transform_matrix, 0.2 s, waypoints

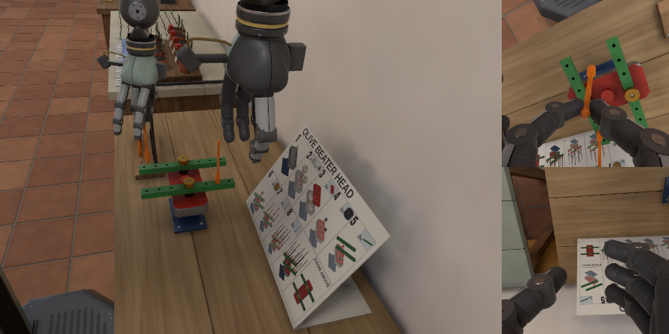R 505 -357 477, -1 1 -100, 0 100 1, 34, tips 0 -26 145, 23 25 147, 0 26 147, -23 25 147. L 378 15 323, -6 -7 -100, 49 86 -9, 1, tips 0 11 144, 23 -78 145, 0 -7 146, -23 -78 145. Base. Camera 356 -762 746, 29 76 -59, 95 -30 8
right matrix: -1.000 0.002 -0.007 0.505 0.002 1.000 0.009 -0.357 0.007 0.009 -1.000 0.477; gripper: 0.034; thumb: 0.000 -0.026 0.145; index: 0.023 0.025 0.147; middle: 0.000 0.026 0.147; ring: -0.023 0.025 0.147
left matrix: -0.867 0.494 -0.060 0.378 0.498 0.865 -0.067 0.015 0.019 -0.088 -0.996 0.323; gripper: 0.001; thumb: 0.000 0.011 0.144; index: 0.023 -0.078 0.145; middle: 0.000 -0.007 0.146; ring: -0.023 -0.078 0.145
base: 0.000 0.000 0.000

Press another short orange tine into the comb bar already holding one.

right matrix: -1.000 0.002 -0.007 0.505 0.002 1.000 0.008 -0.357 0.007 0.008 -1.000 0.477; index: 0.023 0.026 0.147; ring: -0.023 0.024 0.147
left matrix: -0.864 0.501 -0.051 0.391 0.504 0.861 -0.074 -0.025 0.007 -0.089 -0.996 0.318; gripper: 0.000; thumb: 0.000 0.005 0.142; middle: 0.000 0.003 0.141; ring: -0.023 -0.079 0.145
